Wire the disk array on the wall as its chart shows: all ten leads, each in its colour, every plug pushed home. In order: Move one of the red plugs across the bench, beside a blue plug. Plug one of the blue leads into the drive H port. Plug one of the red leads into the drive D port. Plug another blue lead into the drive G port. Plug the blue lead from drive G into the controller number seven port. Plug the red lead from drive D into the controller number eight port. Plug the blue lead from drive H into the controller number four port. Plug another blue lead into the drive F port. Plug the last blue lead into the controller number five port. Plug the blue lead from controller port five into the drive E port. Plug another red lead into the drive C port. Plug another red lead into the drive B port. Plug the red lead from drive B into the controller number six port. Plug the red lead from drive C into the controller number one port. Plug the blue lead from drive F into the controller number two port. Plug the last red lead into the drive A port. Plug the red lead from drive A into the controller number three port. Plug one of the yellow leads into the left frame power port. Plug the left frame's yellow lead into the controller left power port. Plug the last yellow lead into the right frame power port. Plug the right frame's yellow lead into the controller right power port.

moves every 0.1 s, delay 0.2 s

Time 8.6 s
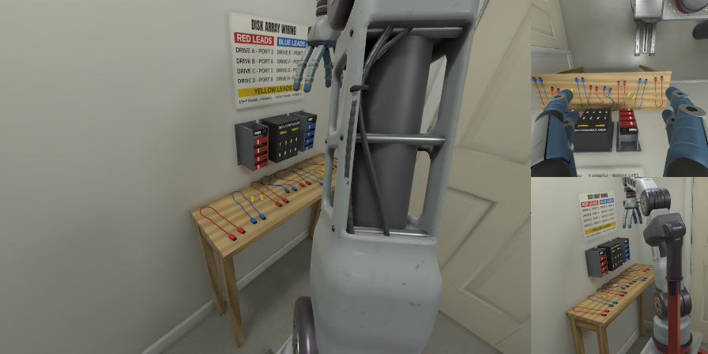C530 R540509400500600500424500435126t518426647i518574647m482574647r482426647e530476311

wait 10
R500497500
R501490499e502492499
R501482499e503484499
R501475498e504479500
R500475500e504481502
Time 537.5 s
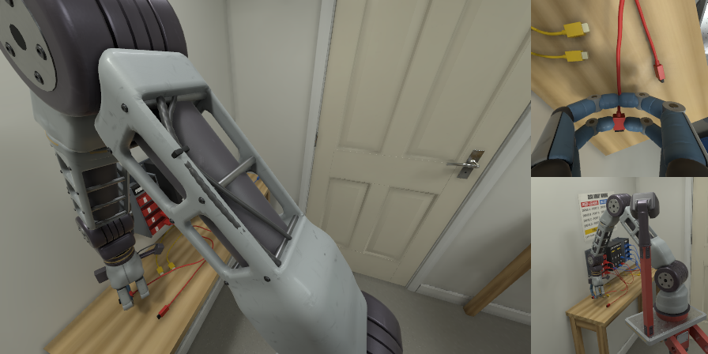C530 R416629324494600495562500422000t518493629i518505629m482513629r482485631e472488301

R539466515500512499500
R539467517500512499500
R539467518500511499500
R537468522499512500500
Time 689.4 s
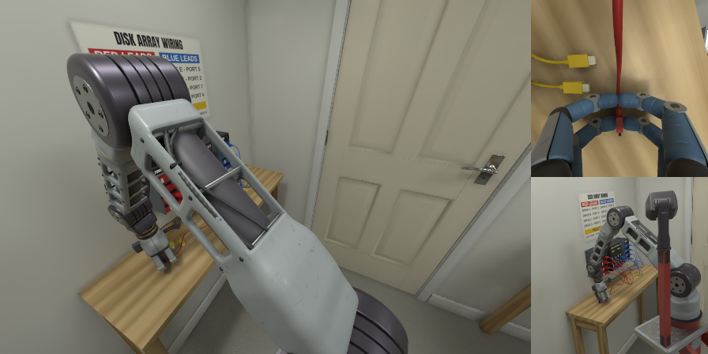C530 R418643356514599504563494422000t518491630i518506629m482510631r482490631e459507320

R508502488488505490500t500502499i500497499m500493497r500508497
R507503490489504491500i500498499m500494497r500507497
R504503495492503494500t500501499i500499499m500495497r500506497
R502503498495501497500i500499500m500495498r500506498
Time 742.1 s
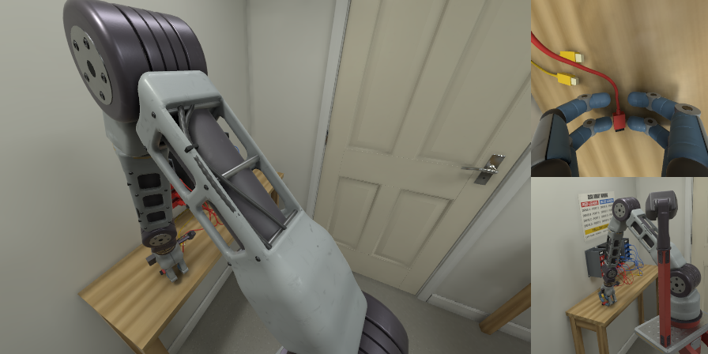C530 R423644352481596522570529435021t518482631i518518631m482518631r482482631e467498315

Rt500502500i500498500m500498500r500502500
Rt500501500i500497499m500496499r500504499
Rt500505497i500490495m500486493r500514492
Rt500513491i500480486m500478485r500523484
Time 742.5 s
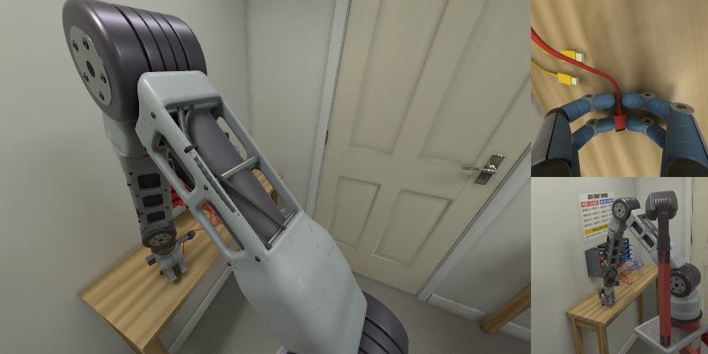C530 R423644352481596522570529435008t518487629i518511629m482515630r482486630e467498315

Rt500511493i500484489
Rt500495504i500509506m500499501r500501500
Rm500498501r500501501
Rt500495504
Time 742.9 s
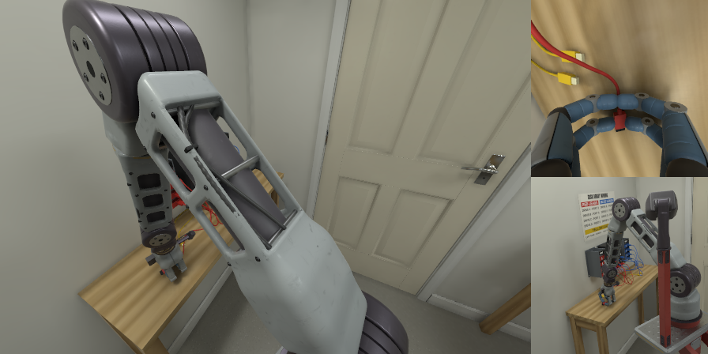C530 R423644352481596522570529435000t518492626i518504625m482514630r482486630e467498315

hold
hold
Rr500502499
Rm500498500
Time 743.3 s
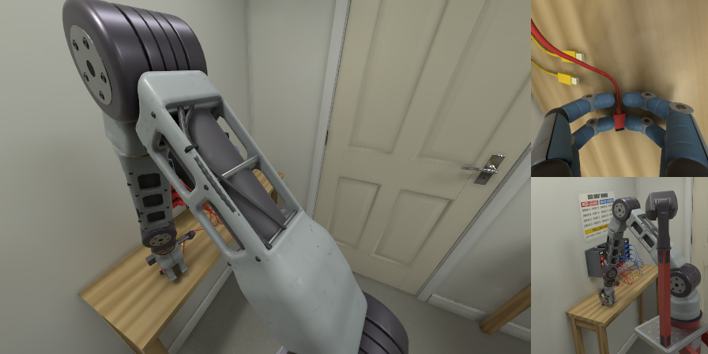C530 R423644352480596522570529435010t518487630i518513631m482514631r482485631e467498315

Rr500503499
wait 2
Rr500503498
Rr500504498
hold
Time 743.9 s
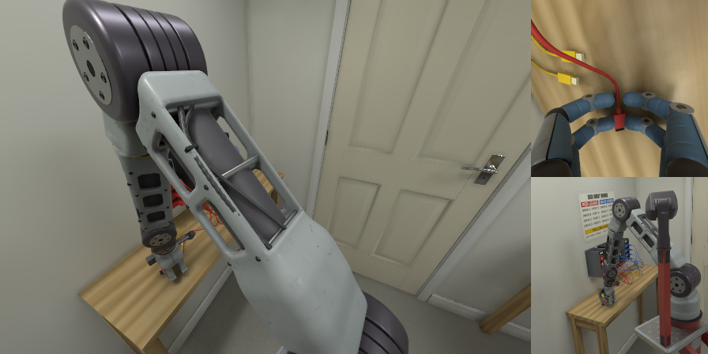C530 R423644352480596522570529435010t518487630i518513631m482514631r482486631e467498315

hold
hold
hold
Rm500497499
Rr500504498
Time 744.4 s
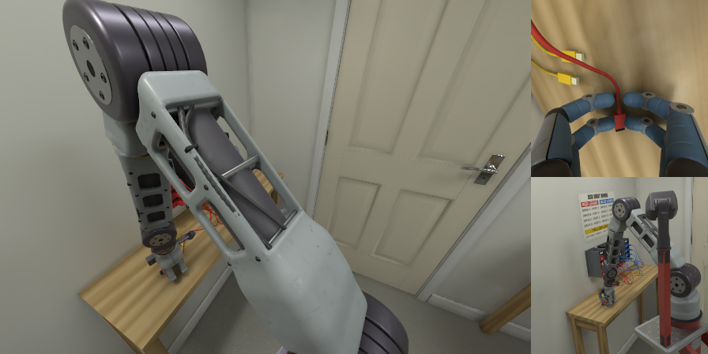C530 R423644352480596522570529435010t518487630i518513631m482514631r482486631e467498315

Rm500497498
R500501501500500499500
hold
R500501501499501498500
R499502501498501498500r500505498
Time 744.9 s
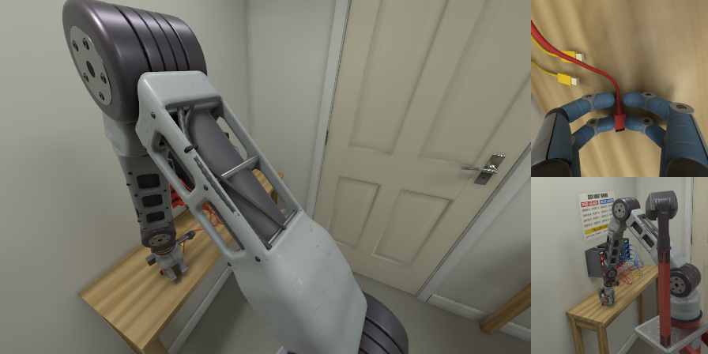C530 R423644352481596522570529435010t518487630i518513631m482514631r482486631e467498315

R499502501498501498500
R499502501498501498500
hold
R500502501
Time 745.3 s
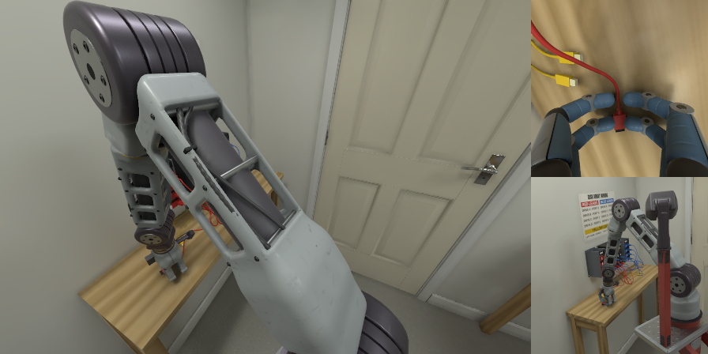C530 R422644352484597520570525433010t518487630i518513631m482514630r482486631e466498316

Rm500496500r500506498
hold
hold
hold
